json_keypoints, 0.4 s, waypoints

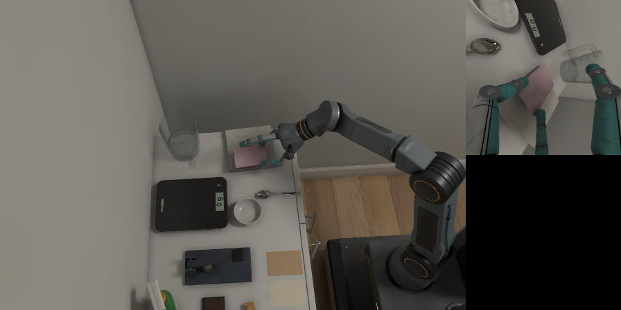R 552 -292 89, 80 5 -59, 39 -80 46, 95, tips 0 -36 148, 71 41 147, -44 20 147. Camera 612 408 1320, 2 -49 -87, -100 4 -4
{"arm": {"points": [455.9, -297.3, 159.8, 530.2, -245.6, 62.2, 574.6, -337.6, 115.1], "thumb": [0.0, -36.4, 148.0], "index": [70.8, 40.8, 146.7], "middle": [-44.0, 19.9, 146.9]}}

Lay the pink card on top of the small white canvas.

{"arm": {"points": [451.0, -348.0, 149.7, 528.7, -303.1, 55.8, 566.9, -382.5, 102.3], "thumb": [0.0, -31.5, 146.5], "index": [70.7, 40.7, 146.8], "middle": [-36.4, 12.1, 144.9]}}
